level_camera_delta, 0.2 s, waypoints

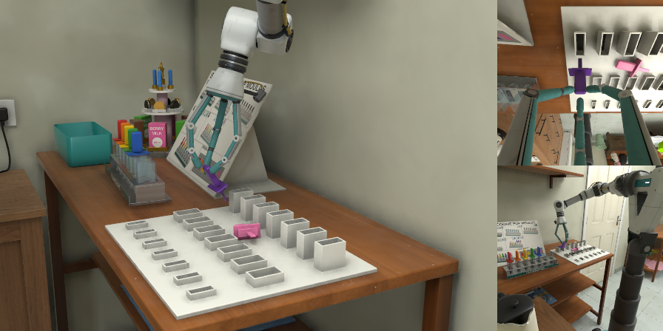R -90 299 1185, -27 95 -14, -3 -16 -99, 23, tips 0 -20 200, 18 10 200, -12 7 198. Base. Camera 419, 0 25 97, 100 0 0

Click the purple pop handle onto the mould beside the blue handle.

R514497507500500500485t500504499i496494499m500500500 B500500500
